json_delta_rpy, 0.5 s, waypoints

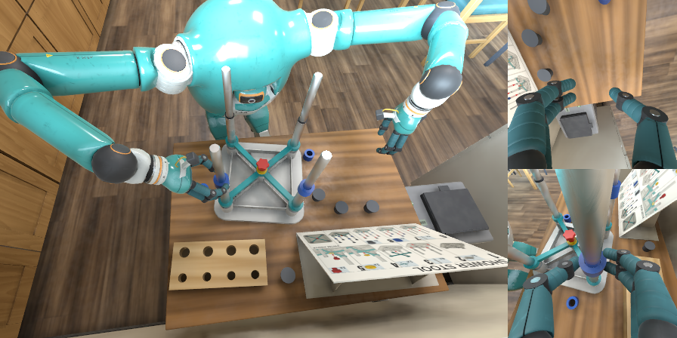R 425 -214 247, 13 75 -65, 99 -16 1, 30, tips 0 -24 145, 12 23 146, -12 23 146. L 460 300 198, -1 1 -100, -87 49 1, 49, tips 0 34 145, 12 -32 146, -12 -32 146. Base. Camera 669 -243 787, -40 20 -89, 38 92 4

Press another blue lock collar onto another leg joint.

{"right": {"position": {"x": -0.4, "y": -0.6, "z": -23.3}, "rotation": {"roll": 0.4, "pitch": 0.2, "yaw": 0.0}, "grip": 0.13, "thumb": {"thumb_x": 0.0, "thumb_y": 31.9, "thumb_z": -15.0}, "index": {"index_x": 0.0, "index_y": -26.0, "index_z": -10.0}, "middle": {"middle_x": 0.0, "middle_y": -26.8, "middle_z": -10.9}}, "left": {"position": {"x": -0.2, "y": -0.3, "z": 0.3}, "thumb": {"thumb_x": 0.0, "thumb_y": -0.2, "thumb_z": -0.1}, "index": {"index_x": 0.0, "index_y": -0.3, "index_z": 0.1}, "middle": {"middle_x": 0.0, "middle_y": -0.3, "middle_z": -0.1}}}
